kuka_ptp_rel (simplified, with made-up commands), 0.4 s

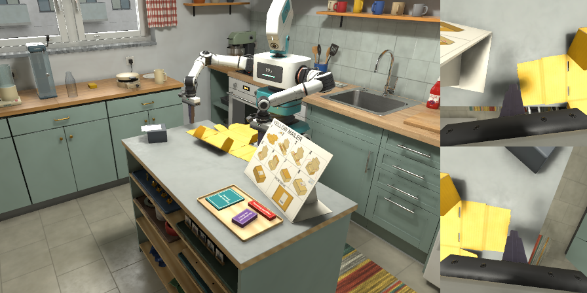R joints 102 50 -116 89 -82 73 35, 504 -309 52, 0 0 -100, 4 -100 0, 0. L joints 106 48 -122 96 -81 69 46, 483 278 52, 0 0 -100, 4 -100 0, 0. Torso joints 397. Base. Camera 1634 1331 808, -58 -70 -43, -77 64 0

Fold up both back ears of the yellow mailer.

R: PTP_REL {A1 -4.33, A2 -1.52, A3 -1.02, A4 -1.47, A5 -2.01, A6 -4.44, A7 0.68}
L: PTP_REL {A1 -3.76, A2 -1.60, A3 -2.40, A4 -1.66, A5 -1.91, A6 -5.12, A7 0.39}
